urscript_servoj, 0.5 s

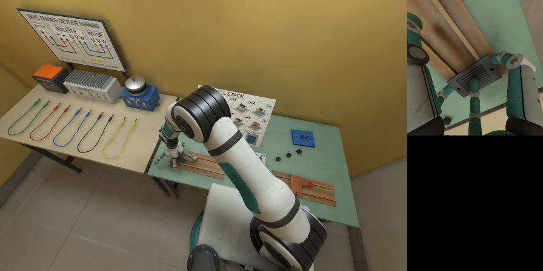R joints -58 54 98 0 27 -33, 343 452 28, 0 0 -100, -1 100 0, 144, tips 0 -119 127, 56 -16 147, 68 94 130, 2 -4 136, -55 -16 147. Torso joints 838. Base. Camera 7 207 909, 50 12 -86, 25 -97 0
servoj([-1.0090, 0.9421, 1.7173, 0.0015, 0.4799, -0.5712])
rq_move(23)
set_thumb([0.000, -0.119, 0.127])
set_index([0.056, -0.016, 0.147])
set_middle([0.068, 0.094, 0.130])
set_ring([0.002, -0.004, 0.136])
set_little([-0.055, -0.016, 0.147])
set_torso([0.838])
set_base([0.000, 0.000, 0.0000])

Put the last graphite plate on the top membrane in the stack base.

servoj([-0.9942, 0.8251, 1.7949, 0.0021, 0.5193, -0.4790])
set_thumb([0.000, -0.119, 0.128])
set_index([0.043, -0.015, 0.146])
set_middle([0.069, 0.095, 0.129])
set_ring([0.002, -0.004, 0.137])
set_little([-0.043, -0.014, 0.146])
